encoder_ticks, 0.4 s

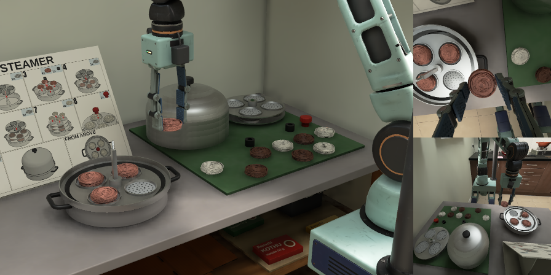R joints -13 23 15 88 -6 70 22, 494 204 179, 0 0 -100, 11 -99 0, 53. Torso joints 212. Base. Camera -507 824 636, 75 -54 -40, -58 -81 0
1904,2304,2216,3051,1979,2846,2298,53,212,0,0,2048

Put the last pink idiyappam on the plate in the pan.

1824,2349,2260,3004,1956,2852,2284,51,212,0,0,2048
